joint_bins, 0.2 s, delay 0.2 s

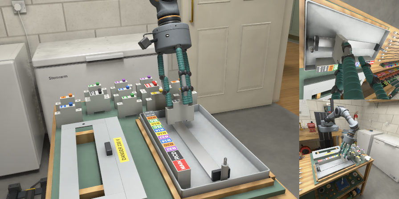R joints -6 -4 62 64 -48 73 -54, 687 -17 115, 0 -42 -91, 86 -46 21, 52. Torso joints 872. Base. Camera 438 -686 428, 21 89 -40, 97 -25 -5

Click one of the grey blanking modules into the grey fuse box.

127 128 128 127 127 129 128 85 128 128 135 128
